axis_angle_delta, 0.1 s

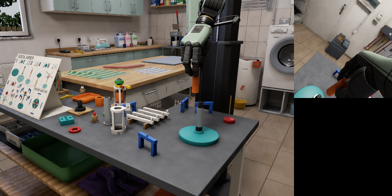R 362 385 257, 2 -1 -100, 93 36 2, 16, tips 20 38 148, 31 73 150, 8 72 149, -14 52 67. Base. Camera 906 1022 402, -46 -84 -28, -88 48 0

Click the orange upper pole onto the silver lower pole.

position: -2.0 0.9 -1.7; rotation: 0.03 0.19 0.98 2.5; gripper: 0.1; thumb: 0.1 1.4 -0.4; index: -0.1 -0.8 -0.2; middle: 0.0 -0.6 -0.2; ring: 0.0 0.0 0.0
base: 0.0 0.0 0.0
